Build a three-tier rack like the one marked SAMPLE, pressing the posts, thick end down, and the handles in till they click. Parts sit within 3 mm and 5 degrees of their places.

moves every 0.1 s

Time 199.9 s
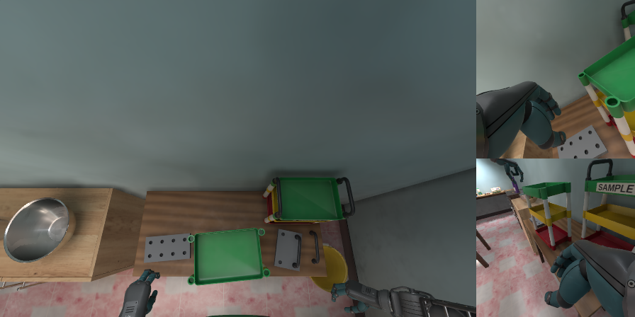C569 R600714190464578449428512569035t515522625i524572625m506572625r490540566e644587206 L435677213498599513511513401030t515476624i524430625m506431625r490459566e363583198 E500569

L444507499496503500500
L445508499496503500500
L445509499497503500500
L445510499497503500500
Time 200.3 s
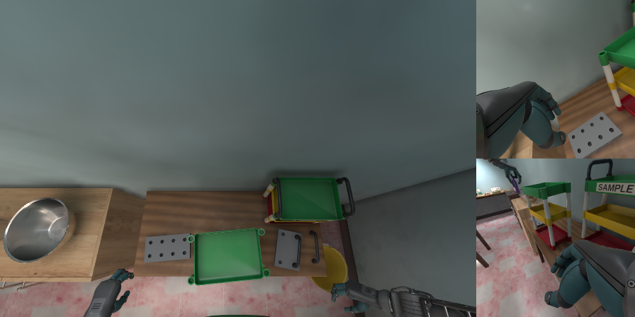C569 R600714190464578449428512569035t515522625i524572625m506572625r490540566e644587206 L412680212499600507506508400030t515476624i524430625m506431625r490459566e360565207 E500569

L445511499497503500500
L446513499496503500500
L448515499496502500500
L451518499497502500500
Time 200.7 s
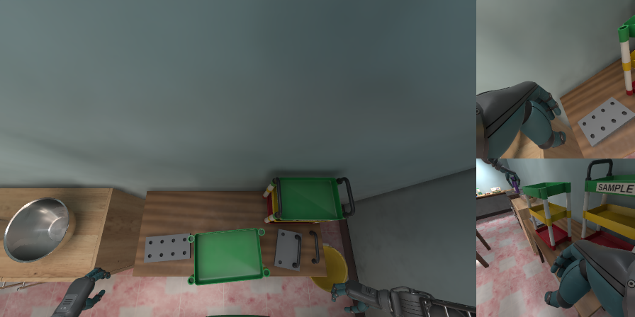C569 R600714190464578449428512569035t515522625i524572625m506572625r490540566e644587206 L390685212500600503502503400030t515476624i524430625m506431625r490459566e361557210 E500569

L463519499498502500500
L477517500498502500500
L491511500
L497504500
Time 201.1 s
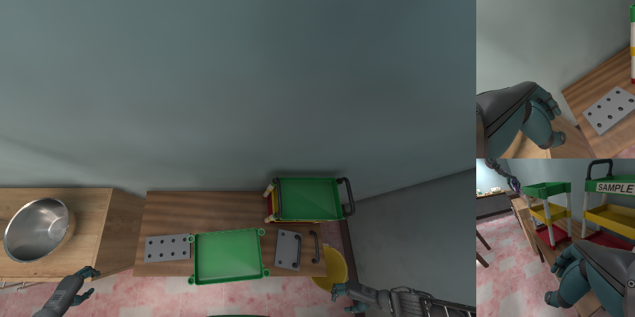C569 R600714190464578449428512569035t515522625i524572625m506572625r490540566e644587206 L379692212500600500500500400030t515476624i524430625m506431625r490459566e360559210 E500569

hold
hold
hold
R500495500e500495501 L500495500e500495499
R500487500e500487501 L500487500e500487499
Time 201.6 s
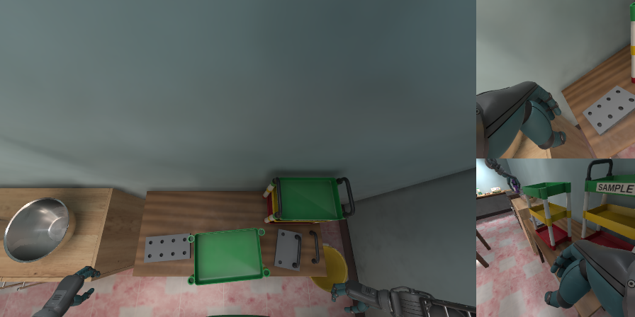C569 R600713190464578449428512569035t515522625i524572625m506572625r490540566e644587206 L379691211500600500500500400030t515476624i524430625m506431625r490459566e360559209 E500569

R500479500e500479500 L500479500e500479500
R500474500e501474500 L500474500e500474501
R500473500e501473500 L500473500e500474502
R500475501e501475500 L500475500e500475501
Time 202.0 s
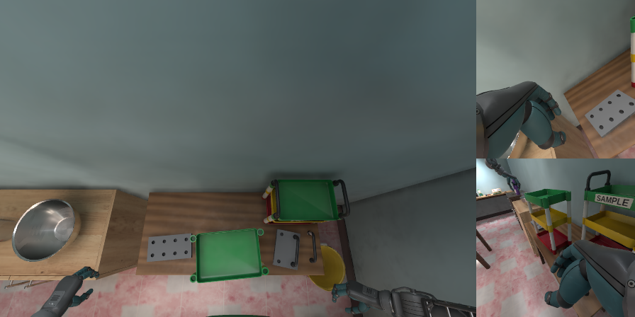C569 R597712189464578450429512570035t515522625i524572625m506572625r490540566e642586205 L376691213500600500499500400030t515476624i524430625m506431625r490459566e358558212 E500569

R500480500e500480500 L500480500e500479500
R500487500e498487500 L500487500e500486498
R500495500
hold
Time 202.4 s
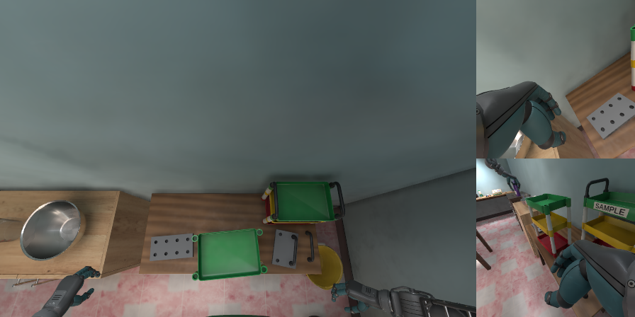C568 R596714191464578449428512569035t515522625i524572625m506572625r490540566e640588207 L375693212500600500500500400030t515476624i524430625m506431625r490459566e357560210 E500569

hold
hold
hold
B500496500
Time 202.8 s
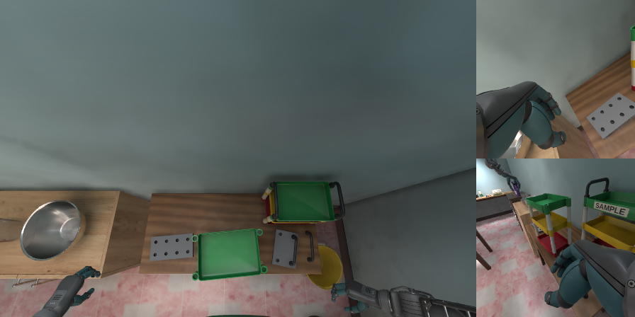C568 R596715191464578449428512569035t515522625i524572625m506572625r490540566e640588207 L375693212500600500500500400030t515476624i524430625m506431625r490459566e357560210 E500569

B500486500
B500473500
B500467500
B500474500
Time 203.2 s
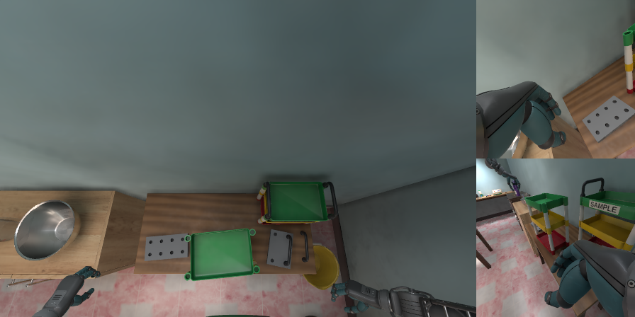C568 R598716190465578449428512569035t515522625i524572625m506572625r490540566e642589206 L377694211500600500500500400030t515476624i524430625m506431625r490459566e359562209 E500569

hold
hold
hold
hold
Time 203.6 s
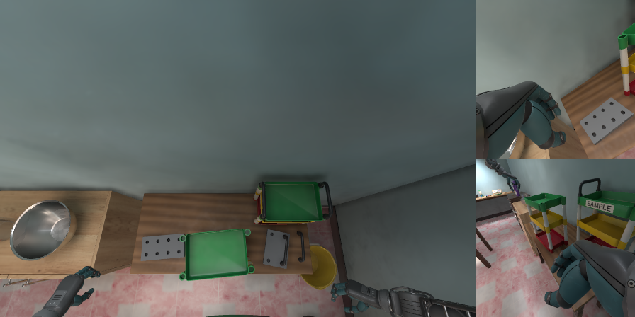C569 R594715193464578449428512569035t515522625i524572625m506572625r490540566e638588209 L373693214500600500500500400030t515476624i524430625m506431625r490459566e355560212 E500569

hold
hold
hold
hold
R501501502501500499500
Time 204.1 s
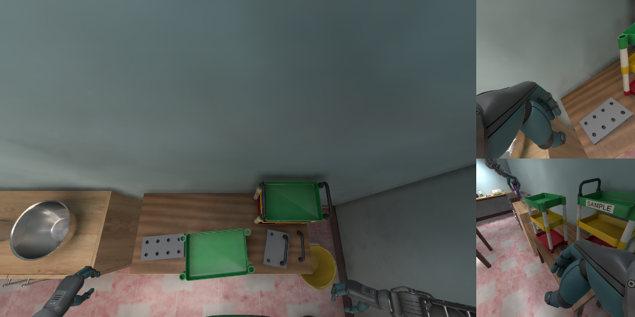C569 R594714193464578449428512569035t515522625i524572625m506572625r490540566e638588209 L373693214500600500500500400030t515476624i524430625m506431625r490459566e355560212 E500569

R504504507503500497500
R509509515506501494500
R515515524509501491500
R521519532511501487500
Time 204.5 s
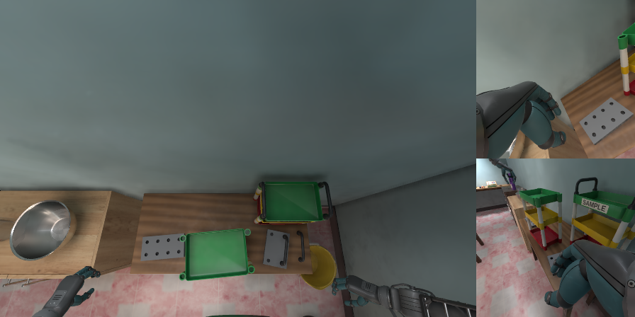C569 R598718199470585456430512570035t515522625i524572625m506572625r490540566e638588209 L373693214500600500500500400030t515476624i524430625m506431625r490459566e355560212 E500569

R528520539513500483500
R535520543513500479500
R541519543512499477500e500500504
R545516542509498476500e500501505
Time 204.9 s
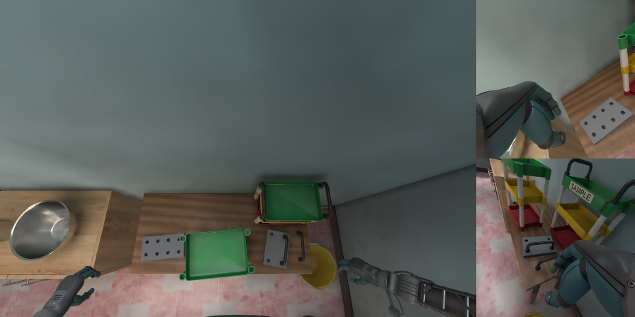C569 R612727216495596471434518573035t515522625i524572625m506572625r490540566e638589210 L373693214500600500500500400030t515476624i524430625m506431625r490459566e355560212 E500569

R547512538506498476500e500501503
R546508531502498477500e500501501
R543504525499497479500e500501502
R538501520496496482500
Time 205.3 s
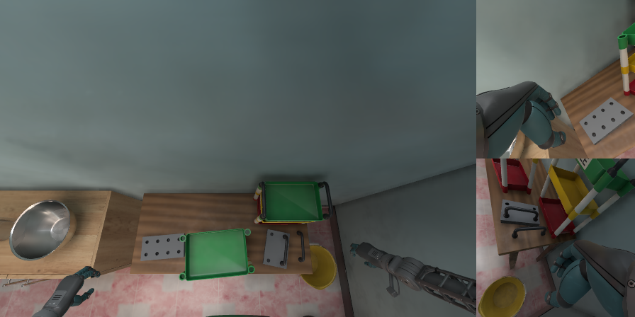C569 R632730230527593476440536571035t515522625i524572625m506572625r490540566e638589211 L373693214500600500500500400030t515476624i524430625m506431625r490459566e355560212 E500569

R532498514493496486500
R525497509492496490500e499501502
R518495509492497494500e499501501
R511495504492497497500e500501501
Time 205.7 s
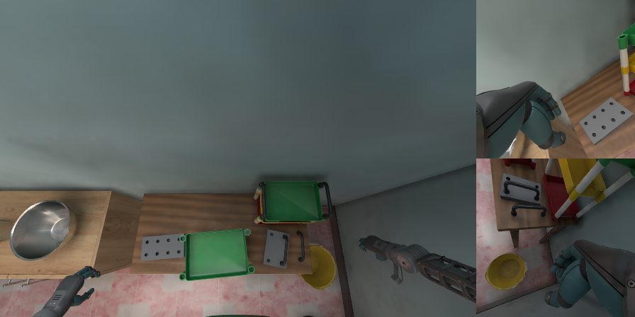C569 R643729234541585468443552564035t515522625i524572625m506572625r490540566e638589212 L373693214500600500500500400030t515476624i524430625m506431625r490459566e355560212 E500569

R506496504493497499500e500501501
R503496504495497500500
R502497501
R501499501498499500500
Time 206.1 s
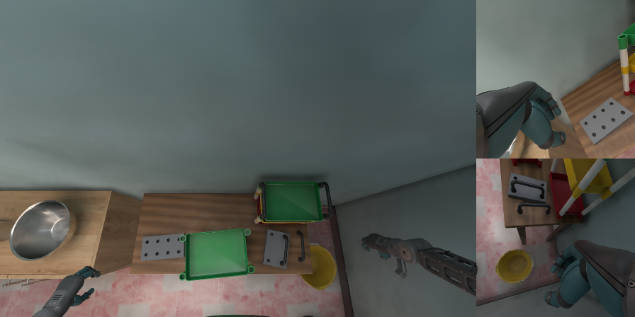C569 R645727235543582463441557557035t515522625i524572625m506572625r490540566e638589212 L373693214500600500500500400030t515476624i524430625m506431625r490459566e355560212 E500569

hold
hold
R500500499
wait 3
R499501500
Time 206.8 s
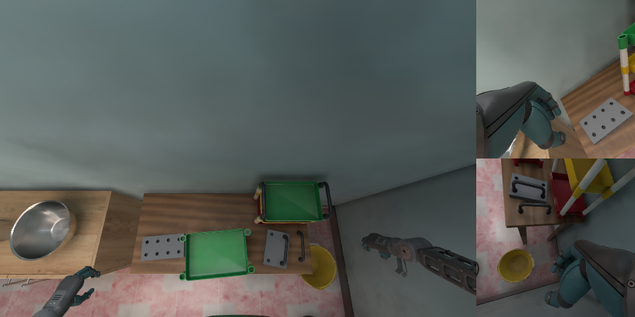C569 R645727235543582462441557557035t515522625i524572625m506572625r490540566e638589212 L373693214500600500500500400030t515476624i524430625m506431625r490459566e355560212 E500569

R495504500500498501500
R490507500499496503500
R484511499499493504500
R480514499499491505500
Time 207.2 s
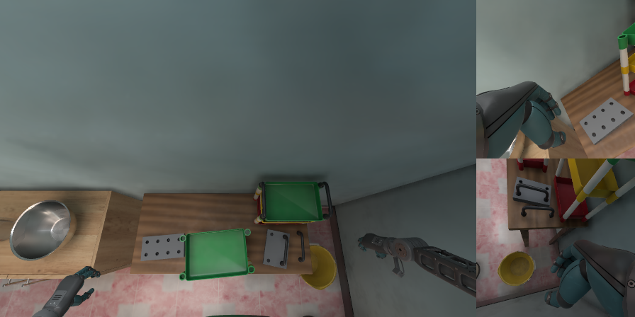C569 R641730235543583464436556553035t515522625i524572625m506572625r490540566e637592213 L373693214500600500500500400030t515476624i524430625m506431625r490459566e355560212 E500569

R473517499498489507500e492520497
R468519499498488509500
R463521498499487511500
R459521499501485512500
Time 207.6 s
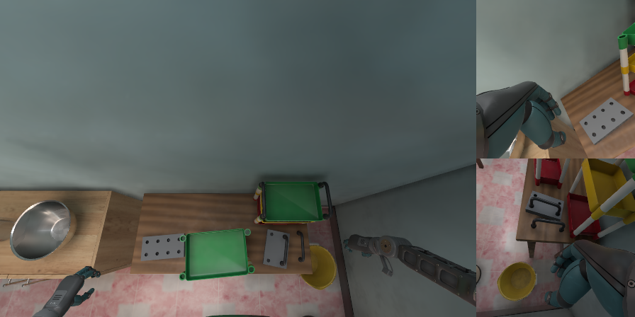C569 R628738235538587469422548540035t515522625i524572625m506572625r490540566e633601212 L373693214500600500500500400030t515476624i524430625m506431625r490459566e355560212 E500569

R455521500502484513500
R452520500503485514500
R451518501504485514500
R452516502506486514500e484523497
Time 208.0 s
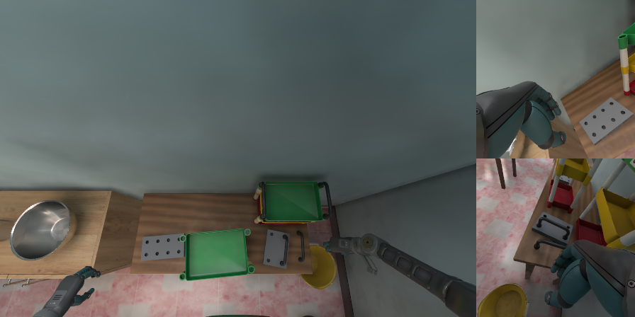C569 R609746235526594479407530523035t515522625i524572625m506572625r490540566e627612210 L373693214500600500500500400030t515476624i524430625m506431625r490459566e355560212 E500569

R453513503507487514500e484521498
R456511503508489513500e484519497
R460509503508491512500e485517496
R465507503507492511500e487515497
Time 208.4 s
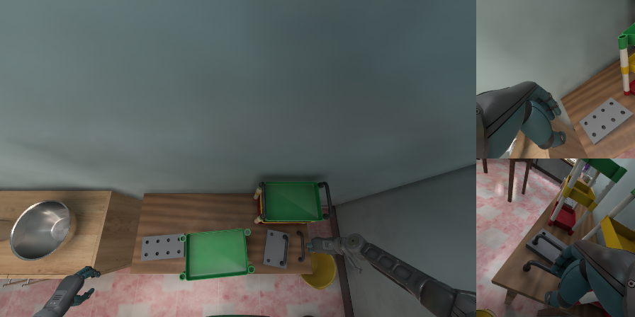C569 R590752237510599492401510509035t515522625i524572625m506572625r490540566e620620208 L373693214500600500500500400030t515476624i524430625m506431625r490459566e355560212 E500569

R472504503506494509500e489512497
R480502503505496506500e492508498
R487502502503498503500
R494501501502499501500
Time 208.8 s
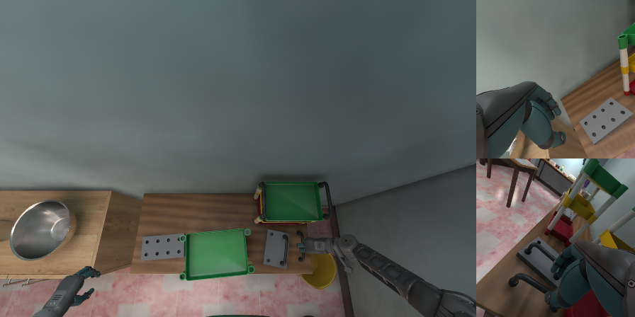C569 R580753238501600499400501503035t515522625i524572625m506572625r490540566e617623208 L373693214500600500500500400030t515476624i524430625m506431625r490459566e355560212 E500569

hold
hold
hold
R500507500
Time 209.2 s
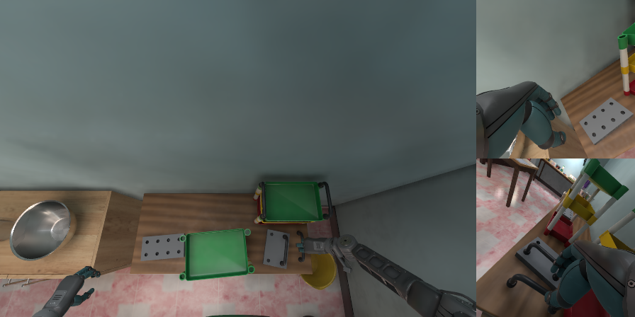C569 R580753238500600500400500503035t515522625i524572625m506572625r490540566e617623207 L373693214500600500500500400030t515476624i524430625m506431625r490459566e355560212 E500569

R501515500499500501500
R500522501
R500524501
R500522500
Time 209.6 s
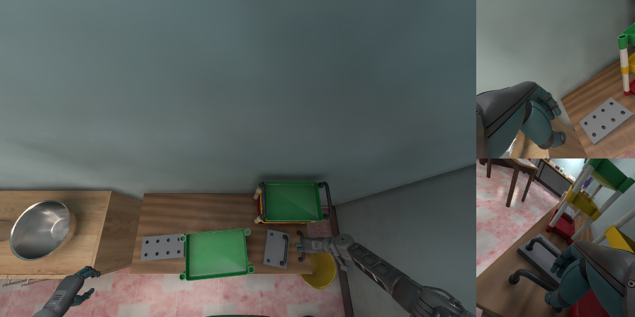C569 R580761238499600499400499503035t515522625i524572625m506572625r490540566e608630209 L373693214500600500500500400030t515476624i524430625m506431625r490459566e355560212 E500569

R500517499
R500509500
hold
hold
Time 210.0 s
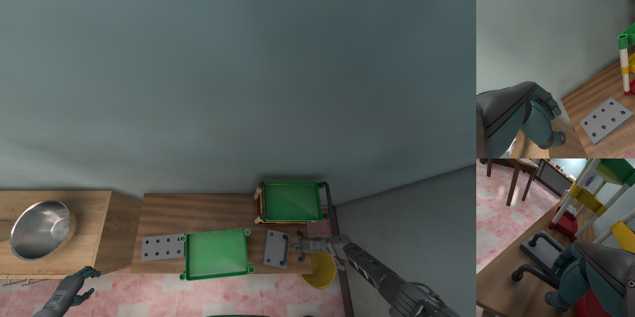C569 R580765238499600500400499503035t515522625i524572625m506572625r490540566e603634211 L373693214500600500500500400030t515476624i524430625m506431625r490459566e355560212 E500569

R500500501
hold
Rt500507500i500495500m500494500
R500500500t500513500i500488500m500488500
Rt500513500i500488500m500488500
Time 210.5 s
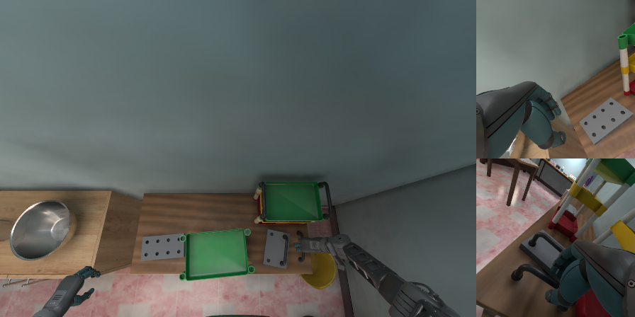C569 R580765238499600499400499503024t515527625i524567625m506567626r490540566e603634211 L373693214500600500500500400030t515476624i524430625m506431625r490459566e355560212 E500569

Rt501502500i500499500m500499500
Rt501507498i500497499m500496499r500500499
Rt501514495i499494498m500493497r500500497
Rt501518494i499490497m500490496
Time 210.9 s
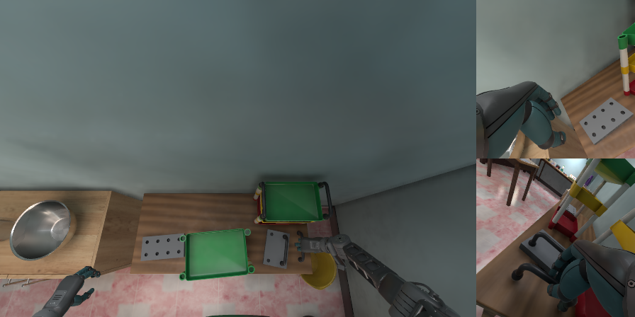C569 R580765238499600500400500503010t515536624i524561625m506560625r490540565e603634211 L373693214500600500500500400030t515476624i524430625m506431625r490459566e355560212 E500569

Rt501515495r500500497
R500498500i499493498r500500497
R500489500
R501477500r500500497
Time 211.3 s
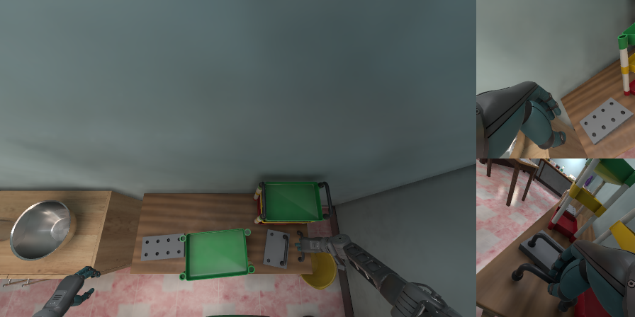C569 R579764239499600500400499503009t515536624i524560625m507560625r490540561e605633210 L373693214500600500500500400030t515476624i524430625m506431625r490459566e355560212 E500569

R503461500r500501497e542467491
R501449500e548457494
R500442500r500501497
R498442500
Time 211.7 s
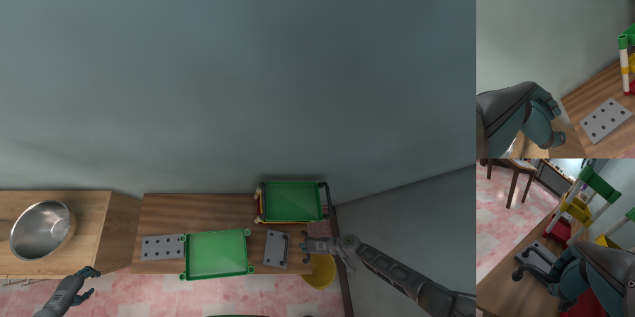C569 R580745238500600499400500503009t515536624i524560625m507560625r490541558e623617207 L373693214500600500500500400030t515476624i524430625m506431625r490459566e355560212 E500569

R498442500500499501500
R498442500r500501499
R494443499
R487445500500499501500
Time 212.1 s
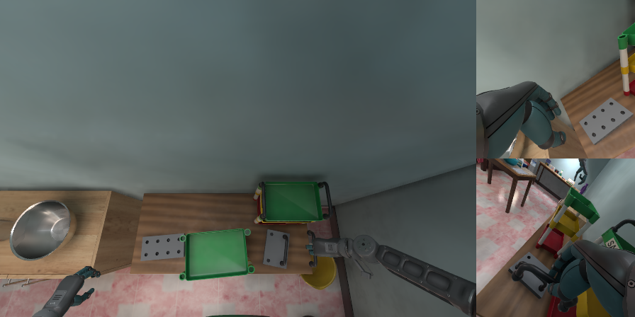C569 R579721238500600499400500503009t515536624i524560625m507560625r490542556e635597208 L373693214500600500500500400030t515476624i524430625m506431625r490459566e355560212 E500569

R477449499
R468454499500498501500
R460459498
R455463498500498500500
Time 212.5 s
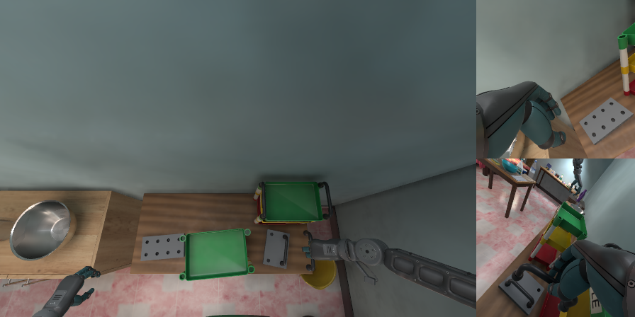C569 R568702238500600500400500500009t515536624i524560625m507560625r490543556e639584211 L373693214500600500500500400030t515476624i524430625m506431625r490459566e355560212 E500569

R452466497
R451469497500499500500
R450472497500499501500
R449475497500499501500
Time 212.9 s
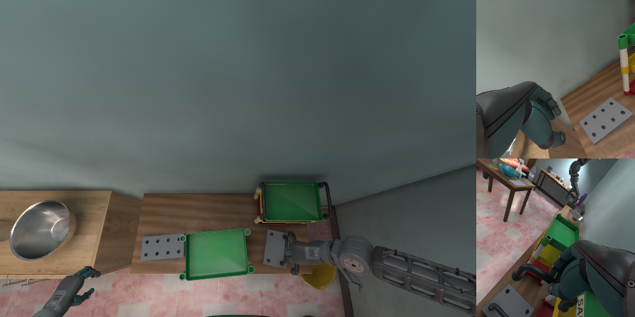C569 R548689236500600500400500498009t515536624i524560625m507560625r490543556e638588212 L373693214500600500500500400030t515476624i524430625m506431625r490459566e355560212 E500569

R448477497500499501500
R447478497500499500500e482543501
R446480497500499500500
R445481497500499500500
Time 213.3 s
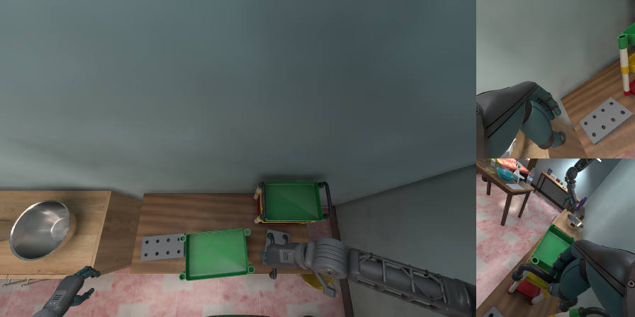C569 R526680235499600500400499497009t515536624i524560625m507560625r490543556e631604212 L373693214500600500500500400030t515476624i524430625m506431625r490459566e355560212 E500569

R445483496500498500500
R445484497
R445485497
R444487497500499501500
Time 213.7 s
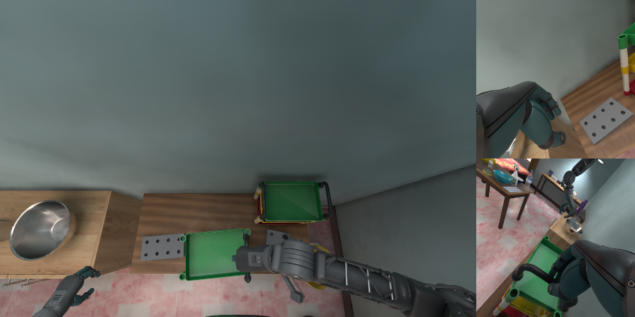C569 R503673234500600500400500495009t515536624i524560625m507560625r490543556e614626213 L373693214500600500500500400030t515476624i524430625m506431625r490459566e355560212 E500569

R444489497500498501500
R443490497
R443492496500498500500
R442494496
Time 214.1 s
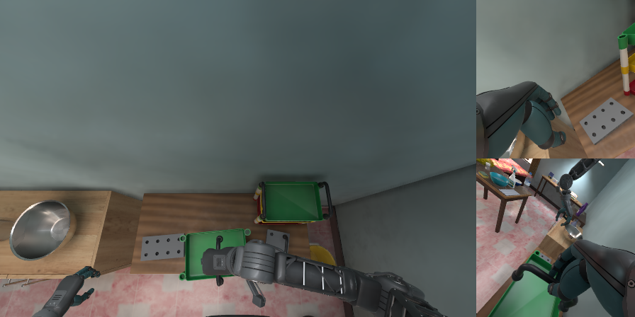C569 R480669233499600500400499492009t515536624i524560625m507560625r490543556e589640217 L373693214500600500500500400030t515476624i524430625m506431625r490459566e355560212 E500569

R443498497t502515495m499493497r500501500
R443502497500499501500
R446508497500498501500
R450514497
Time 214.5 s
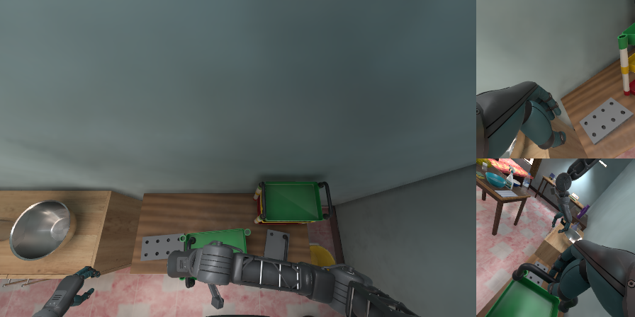C569 R457670231499600500400499490009t516536624i524561625m506560625r490544556e566645220 L373693214500600500500500400030t515476624i524430625m506431625r490459566e355560212 E500569

R466520498500499500500
R481521499
R494514500
hold
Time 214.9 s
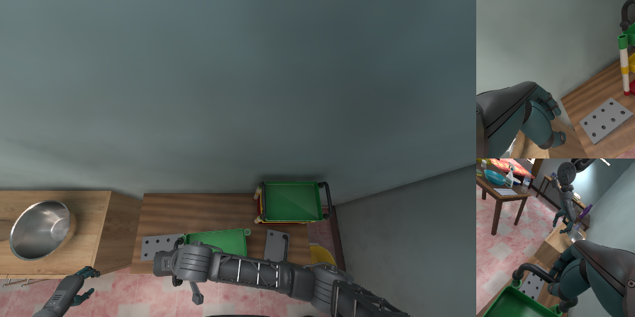C569 R447677231500600500401500489009t516536624i524561625m506560625r490544556e558645221 L373693214500600500500500400030t515476624i524430625m506431625r490459566e355560212 E500569

hold
hold
R501504505499498501500
R502508509498497501500
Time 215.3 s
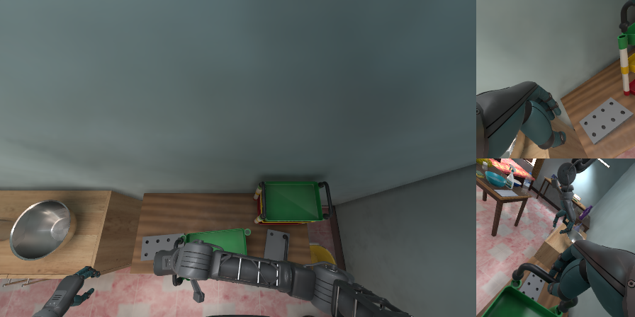C569 R447678232499600499401499488009t516536624i524561625m506560625r490544556e558645221 L373693214500600500500500400030t515476624i524430625m506431625r490459566e355560212 E500569

hold
hold
R500500499
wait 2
R500501501
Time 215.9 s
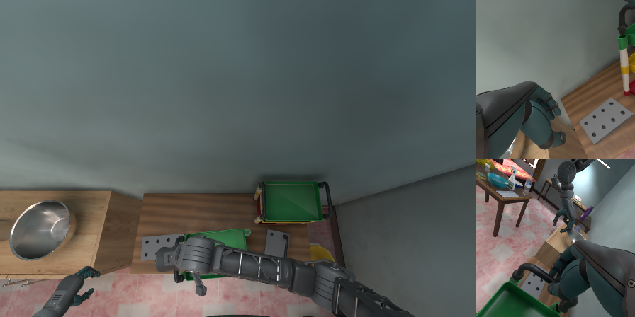C569 R447680233498600498401498487009t516536624i524561625m506560625r490544556e559645223 L373693214500600500500500400030t515476624i524430625m506431625r490459566e355560212 E500569

R499502501501500499500
R499503501
R499502500
R500503500
